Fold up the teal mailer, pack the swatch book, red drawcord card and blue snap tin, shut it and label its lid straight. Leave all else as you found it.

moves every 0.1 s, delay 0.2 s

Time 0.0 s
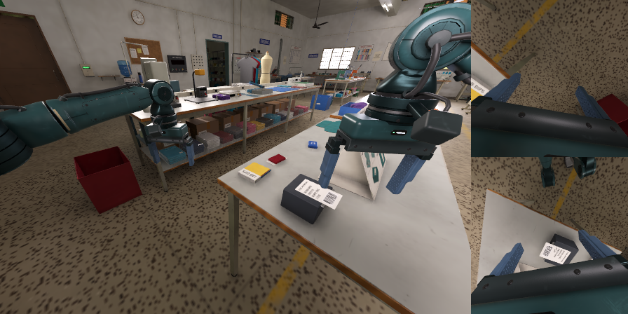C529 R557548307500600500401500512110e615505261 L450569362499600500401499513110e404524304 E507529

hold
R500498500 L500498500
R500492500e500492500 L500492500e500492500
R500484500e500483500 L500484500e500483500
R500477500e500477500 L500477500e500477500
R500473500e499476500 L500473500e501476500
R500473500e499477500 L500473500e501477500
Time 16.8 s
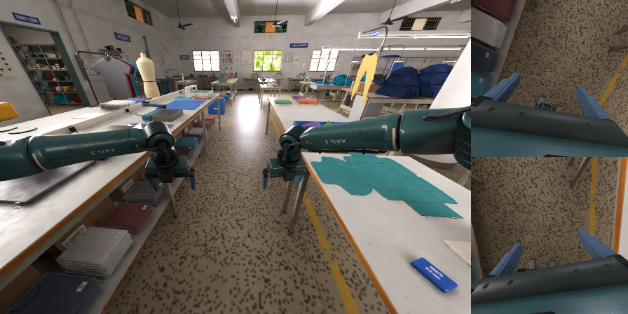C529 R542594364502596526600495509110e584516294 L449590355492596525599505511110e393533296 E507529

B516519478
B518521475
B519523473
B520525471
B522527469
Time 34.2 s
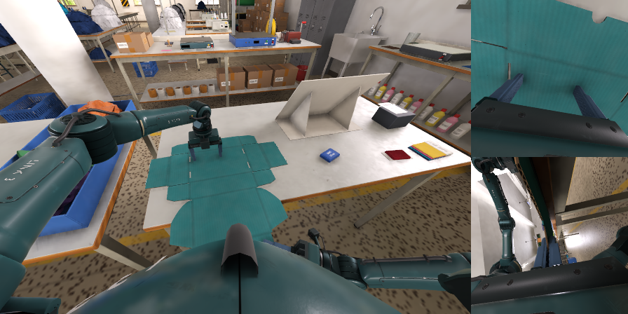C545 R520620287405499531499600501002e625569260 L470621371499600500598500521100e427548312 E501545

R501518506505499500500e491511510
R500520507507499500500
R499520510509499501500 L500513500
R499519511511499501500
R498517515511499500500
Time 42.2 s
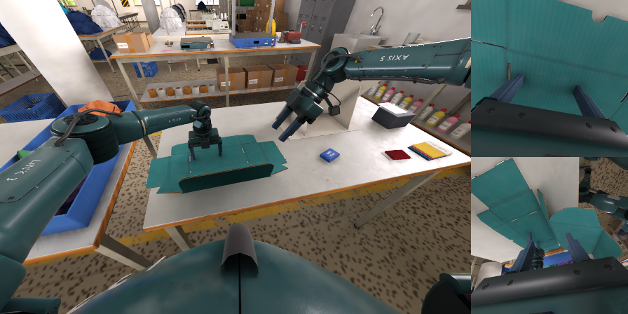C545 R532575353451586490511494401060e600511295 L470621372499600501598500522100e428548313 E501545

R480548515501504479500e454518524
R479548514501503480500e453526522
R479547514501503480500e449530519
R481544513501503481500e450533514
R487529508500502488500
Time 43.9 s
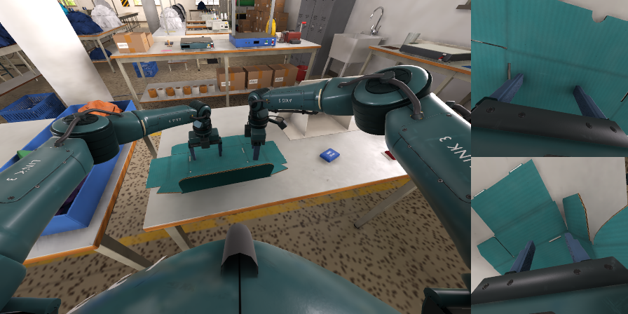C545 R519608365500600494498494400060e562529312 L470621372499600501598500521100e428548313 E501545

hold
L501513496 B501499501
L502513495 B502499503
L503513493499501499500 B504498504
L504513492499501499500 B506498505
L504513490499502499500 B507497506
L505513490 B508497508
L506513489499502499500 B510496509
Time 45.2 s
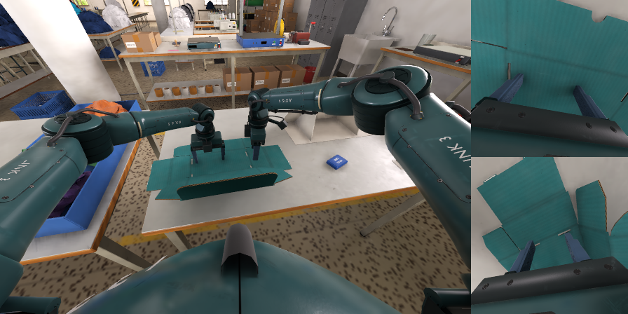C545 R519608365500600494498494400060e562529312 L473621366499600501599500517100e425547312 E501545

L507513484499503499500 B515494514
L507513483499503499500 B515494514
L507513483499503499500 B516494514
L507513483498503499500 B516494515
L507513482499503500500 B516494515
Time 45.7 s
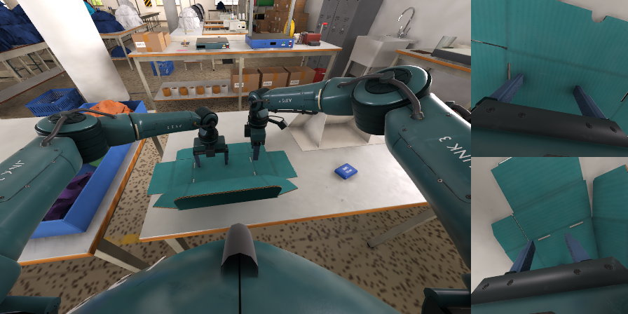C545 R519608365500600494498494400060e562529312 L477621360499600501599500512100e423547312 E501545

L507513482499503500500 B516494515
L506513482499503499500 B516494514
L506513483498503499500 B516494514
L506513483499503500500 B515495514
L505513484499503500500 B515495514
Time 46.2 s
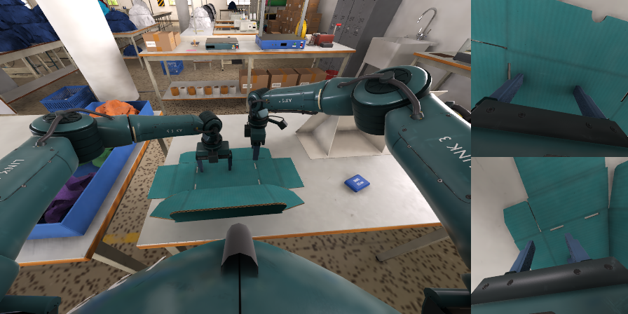C545 R519609365500600494498494400060e562529313 L481621352500600501600500507100e421546311 E501545

L504513484 B514495513
L503513485499502500500 B513495512
L503513486499502500500 B512495511
L502513487499502500500 B511496510
L502513488 B510496509
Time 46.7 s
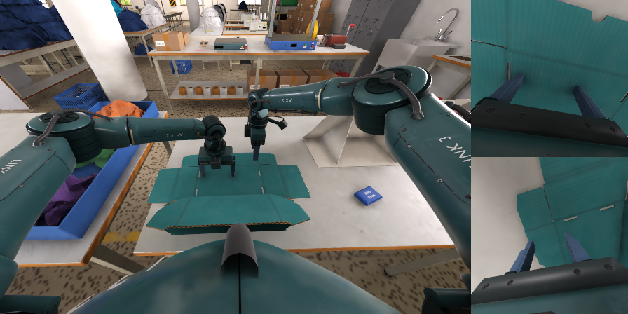C545 R519609365500600494498494400060e562529312 L484621346500600501600500502100e421546311 E501545

L501513489499501500500 B509497508
L501513490499501500500 B507497506
L500513492 B506498505
L500513493499501500500 B505498504
B503499503
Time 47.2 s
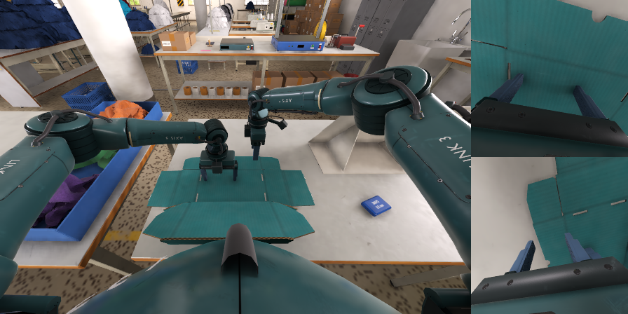C545 R519609365500600494498494400060e562529312 L486621342500600501600500499100e420546311 E501545

L499513496
hold
hold
hold
R500520501 L500509501
R500537501499499500500 L500515501499499500500
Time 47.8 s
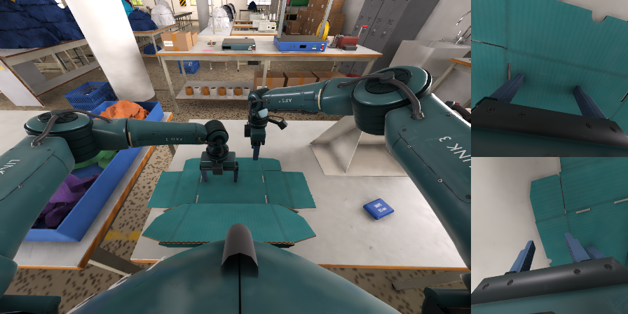C545 R519608365500600494498494400060e562529312 L486621340500600501600500498100e420546311 E501545

R500537501 L500517501
R501523502
R500512502
hold
hold
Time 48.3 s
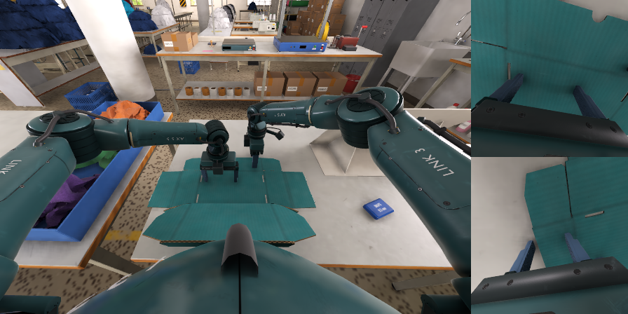C545 R519620365500600493499493400059e559537313 L486621341500600500600500498100e421546311 E501545

R501504499
R501502496
R501502492
R500501491
R500499494e508497499
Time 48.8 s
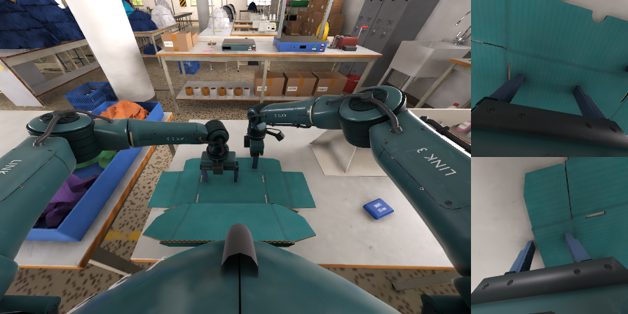C545 R519620364500600494499494400061e561536313 L486621341500600500600500498100e421546311 E501545

R500496496e508501499
R500499496
R499503497
R499504501
R499504504
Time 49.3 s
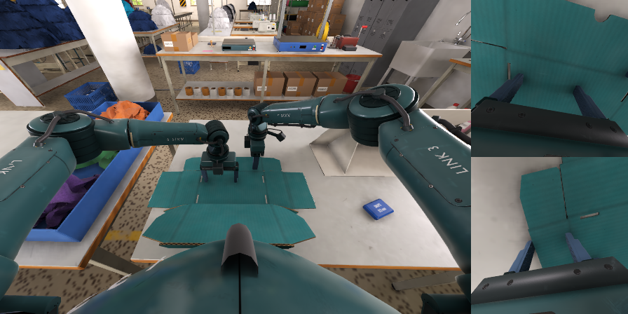C545 R520619363500600495499495400062e564536313 L486622341500600500600500498100e421547311 E501545

R499504504
R500504503
R500503498
R500502494
R500498494
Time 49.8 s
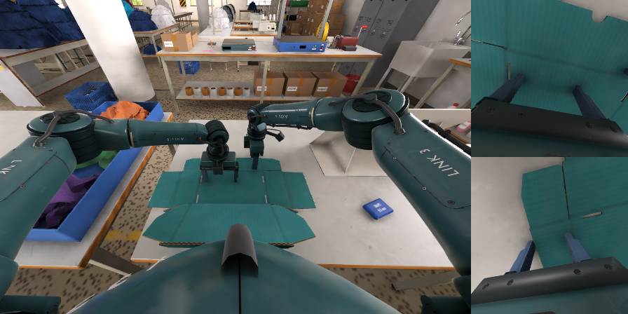C545 R519621364500600493499493400060e562538313 L486622341500600500600500498100e421547311 E501545

R500494495
R500488494
R500483492
R499479489
R499478485498500500500
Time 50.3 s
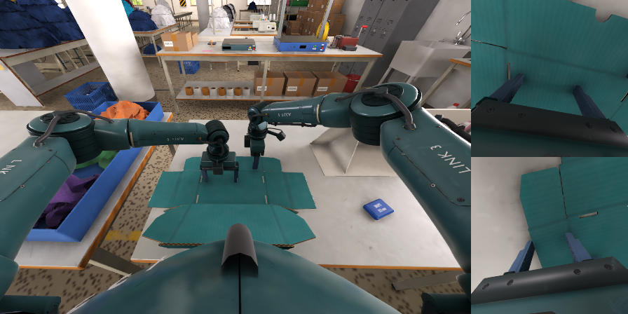C545 R520617362500600495499495400063e564534312 L487622341500600500600500498100e421547311 E501545

R499480480500500500500
R499485477501500500500
R499501479502500500500
R499519485502499500500
R499531492
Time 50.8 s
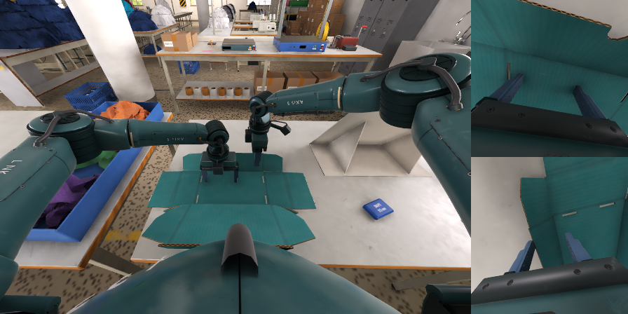C545 R520606355500600498499498400062e571523310 L487622341500600500600500498100e421547311 E501545

R500534496
R500525497498500500500
R500513497
hold
hold
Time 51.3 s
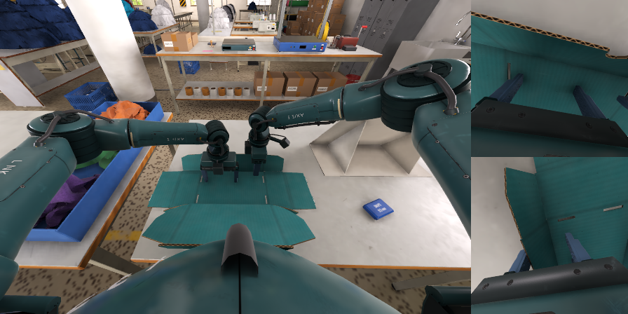C545 R519616352500600501499501400061e572526311 L487622341500600500600500498100e421547311 E501545

R500504499499500500460
R500504499499500500460
R500504499499500500460
R500505499499500500460
R500504499499500500460
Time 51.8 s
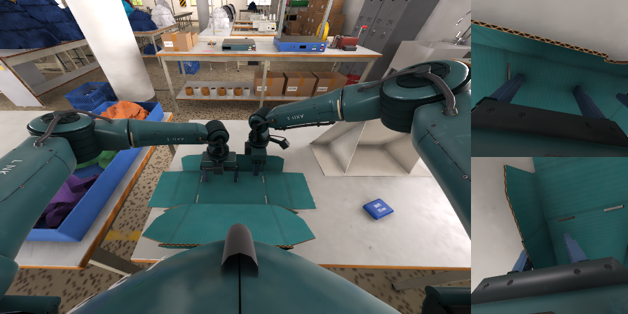C545 R519616352500600501499501400050e572527311 L487622341500600500600500498100e421547311 E501545

hold
R500503500
hold
hold
hold
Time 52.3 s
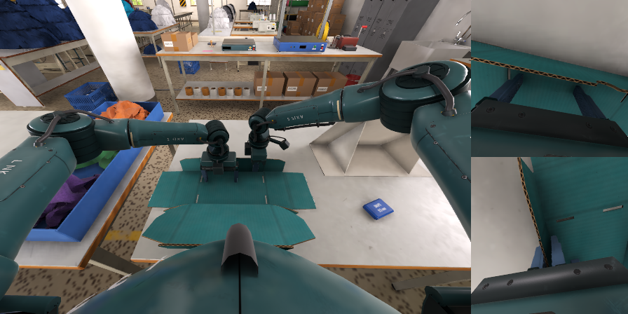C545 R519617352500600500499500400005e572527311 L487622341500600500600500498100e421547311 E501545

hold
hold
R500503501
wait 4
R500507501
R500510501
R500511501
hold
hold
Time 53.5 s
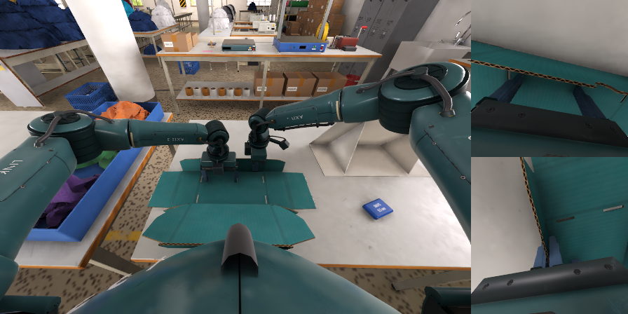C545 R519617352500600500499500400003e571527311 L487622341500600501600500498100e421547312 E501545

L496495501499499499460
L491475503499499497460
L479464507500499492460
L465467510500500487467
L457474512500500485500
L455476514500500485500
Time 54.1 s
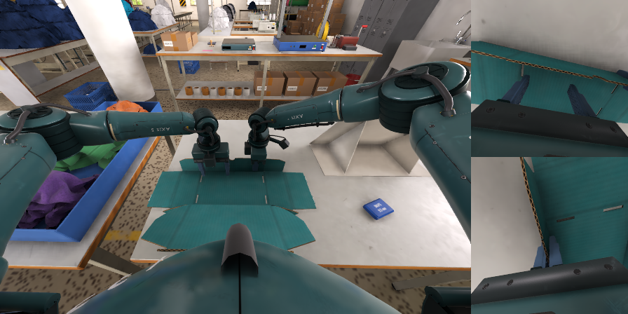C545 R519616352500600500499500400003e571527311 L480611342507600500600493499072e414543309 E501545

L455481517500500487500
L455487522499500490500
L456497527499501494500
L460508530500501497500
L472527524500500499500
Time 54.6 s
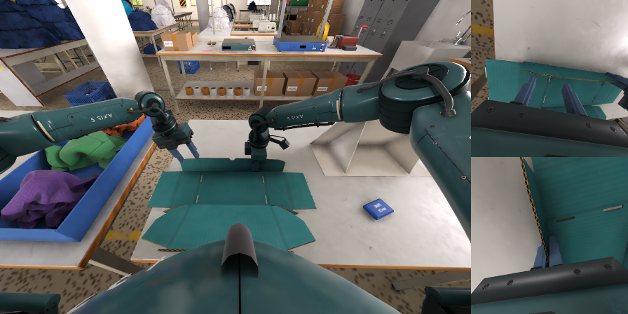C545 R519617352499600500499500400003e572527311 L457601351530596500595470499052e392542296 E501545

L486542511
L496536486
L502520465
L516507458e482498482
L531505462e494495495
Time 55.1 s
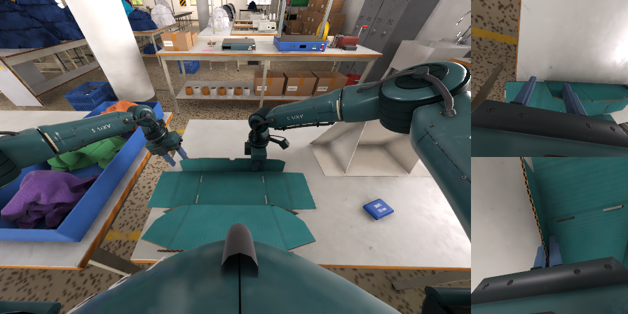C545 R519617352499600499499499400003e572527311 L447614351531595500595469498052e388548291 E501545

L544502478e509498510
L548501496
L542501515
L528501523
L501501506
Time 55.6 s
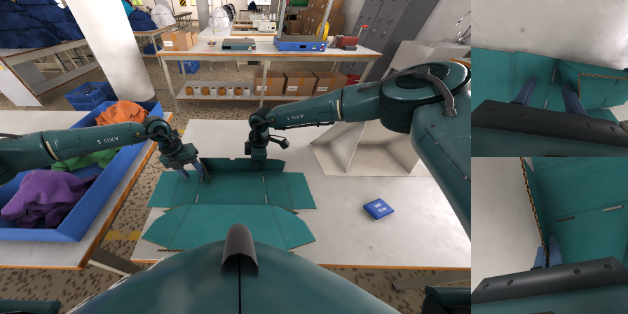C545 R519616352499600500499500400003e572527311 L465615342531595500595469498052e391547293 E501545

L476501481
L459501468500500499500
L455500468500500498500
L455500468499500497500
L457500466499500497500
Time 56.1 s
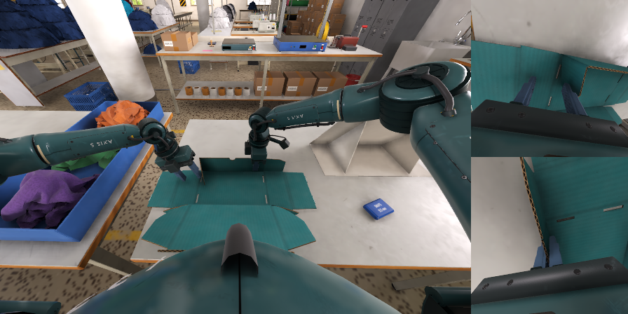C545 R519616352499600500499500400003e572527311 L459615337532595500595468498052e388547291 E501545

L458500464499500497500
L460500463500500497500
L469501458
L482501454499500499500
L505502456499500498500
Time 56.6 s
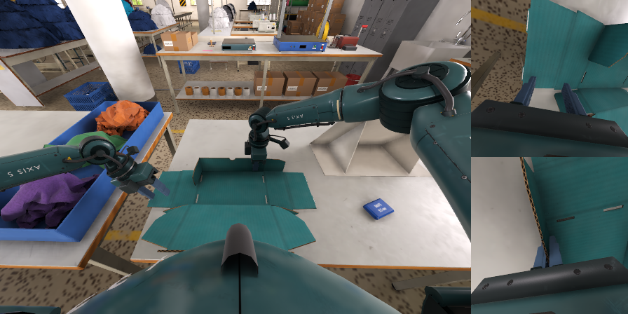C545 R519616352499600500499499400003e572527311 L437614318537593500593463498052e371545265 E501545

L523504465
L530504494499501503500
L526502524499500508500e514509549
L520501545499500507500e519507556
L517502551e521504551
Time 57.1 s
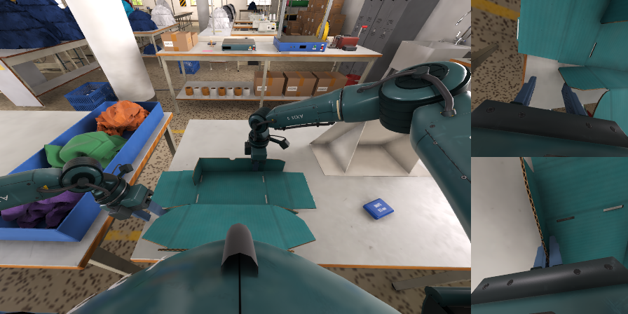C545 R520616352500600500499500400003e572527311 L443615303536593500593464498051e368543254 E501545

L526503544500500501500e524505547
L539505534500500502500
L547506514500500506500
L546508494500500509500
L535508476501500507500
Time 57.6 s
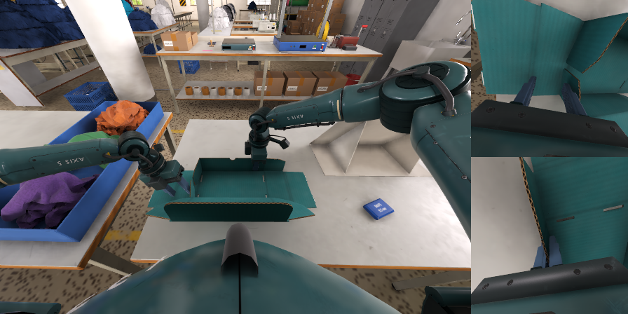C545 R519616352500600500499500400003e572527311 L458616324530595499595470498052e379546280 E501545

L519505472501499504500
L500496493
L487486519500500500500
L481473526503500500500
L485464517508500503500
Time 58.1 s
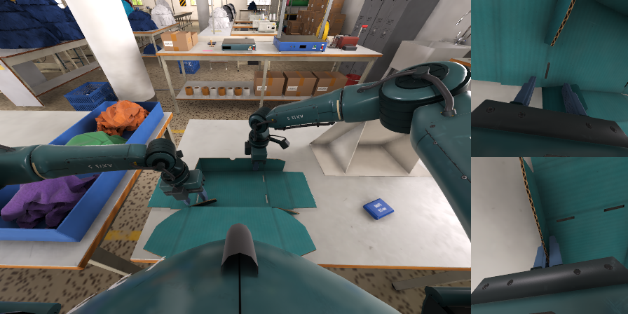C545 R519616352500600500499500400003e572527311 L468616317521598500598479499052e389549291 E501545

L496459510514499508500
L506460507519498512500e510477513
L506475506523497513500e515482516
L502491505523497511500
L500499503515498506500
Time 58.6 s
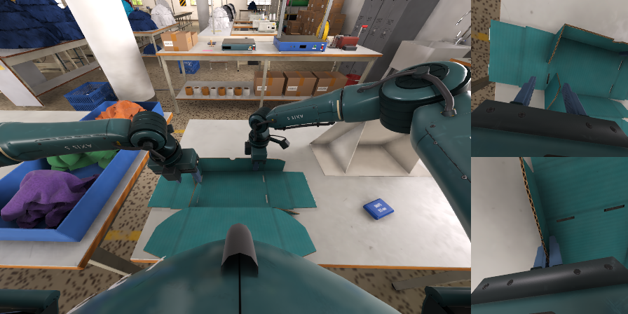C545 R519616352500600500499500400003e572527311 L465597324509597524600492497052e387539291 E501545

hold
hold
hold
hold
hold
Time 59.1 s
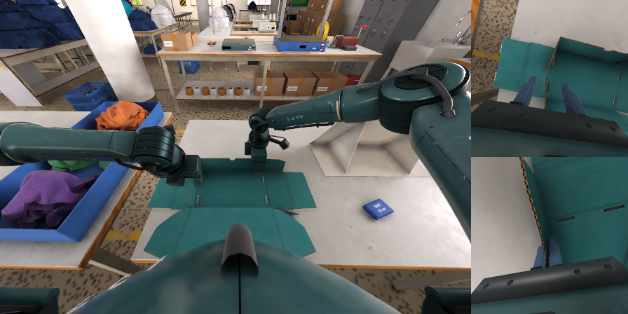C545 R519617352500600500499500400003e572527311 L465596325501591541600500498052e391538294 E501545

L499502502
hold
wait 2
L501524501502500500497
L502545502505499500500
L502549502505499500500e507526504
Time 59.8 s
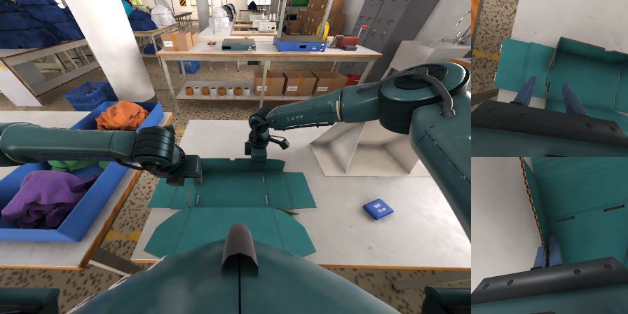C545 R519617352500600500499500400003e572527311 L465597325501591540600500498052e391538294 E501545

L501540504505500500500e507520503
L501530508504500500500
L501521512503500500500
L502513517502500500500
L502510521501500500500
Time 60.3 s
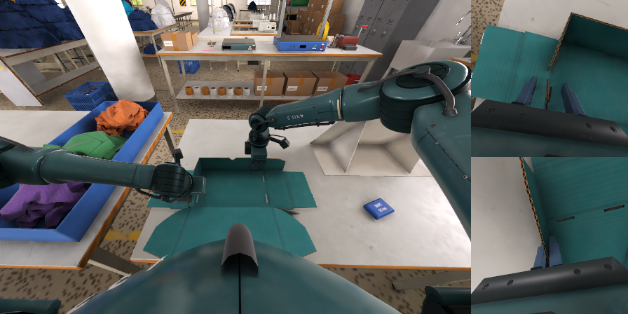C545 R519616352500600500499500400003e572527311 L466616327500588548600500499049e394548296 E501545

L502511525
L502512524
L502511515
hold
hold
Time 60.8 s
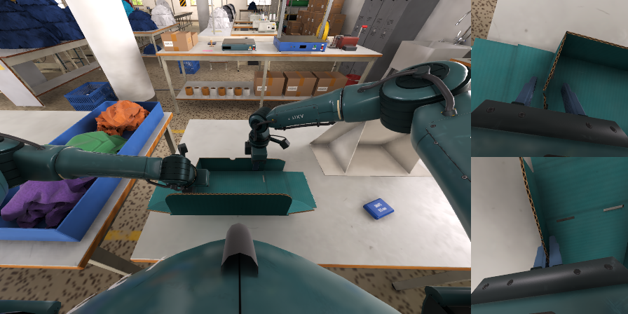C545 R520616352500600500499500400003e572527311 L467618336502588547600499498049e395549297 E501545

hold
L499509506504498501460
L499509506504498501460
L499509506503498500460
L500509506503498500466
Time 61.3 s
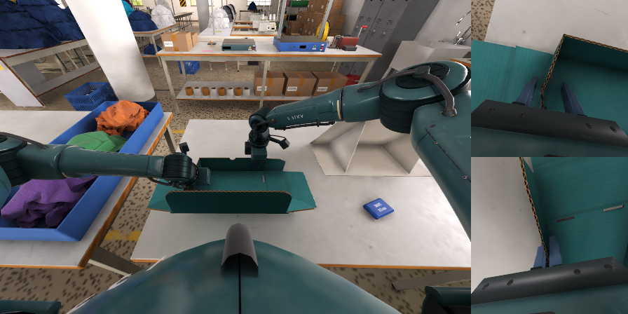C545 R519616352500600501499501400003e572527311 L467618337501588547600500498043e396549298 E501545

hold
hold
hold
hold
hold
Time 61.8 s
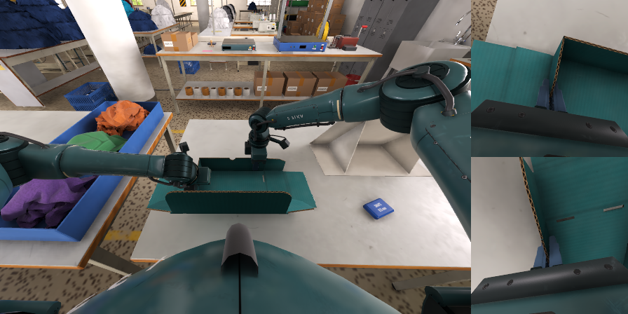C545 R519616352500600501499501400003e572527311 L467618337501588548600500499003e396549298 E501545

hold
R499506500499500499540
R499498500499500499540
R500476502500500500540
R502456502500499501535
R507457503502490502500
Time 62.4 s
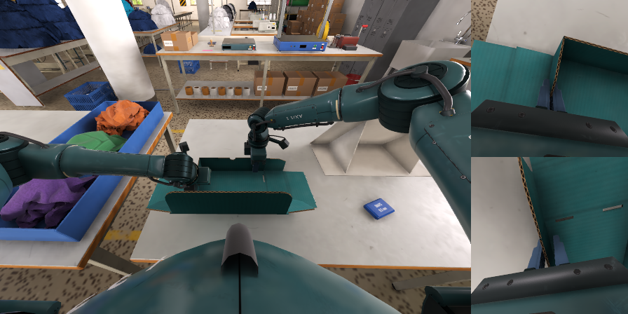C545 R519613351500600500499500400026e572525310 L467618337500588548600500499003e396549298 E501545

R514470505503479503500e522482490 L499510504503500500500
R522486507505467505500
R527497508506459506500
R530503507506455506500
R530503507506454506500
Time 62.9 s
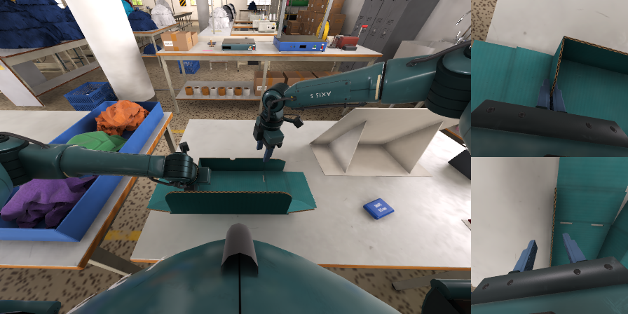C545 R528599354491599506542509409052e586519305 L467618337500588548600500499003e396549298 E501545

R530503507507454507500
R529504507507455507500
R529507506507456507500
R527513505506458506500
R520526504504470504500
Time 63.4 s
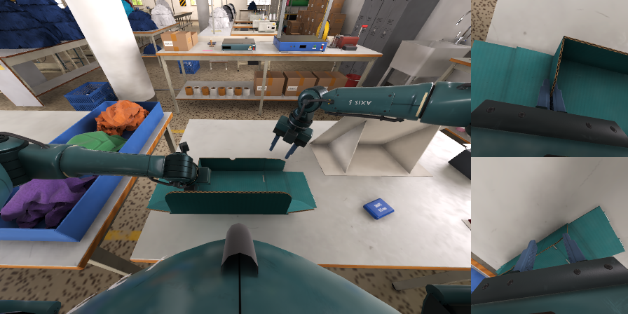C545 R541600356476597505589524462052e600526299 L467618337500588548600500499003e396549298 E501545

R510537499502483502500
R502532482501493501500
R496519465e517499486
R483507459
R468503463
